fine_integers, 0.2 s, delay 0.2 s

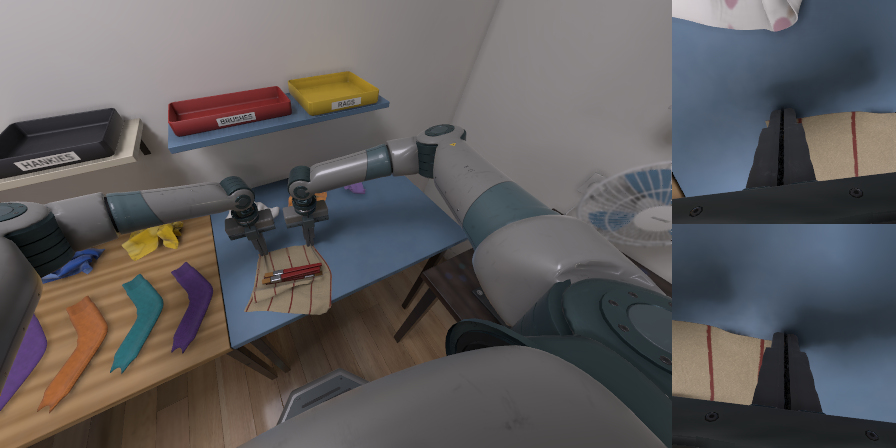R 592 -125 13, 0 1 -100, -10 -100 -1, 2. L 614 32 14, 0 -2 -100, -6 -100 2, 2. Base. Head -23 49. Camera 128 -30 650, 60 -25 -76, -38 -92 0
59161,-12474,1337,-31262,1505,66,192,61445,3182,1355,31228,-871,26,179,0,0,0,-3947,8578

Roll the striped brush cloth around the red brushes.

60956,-11703,1336,-31022,1076,-21,0,62787,4022,1471,30983,-485,37,0,2,0,0,-3948,8578
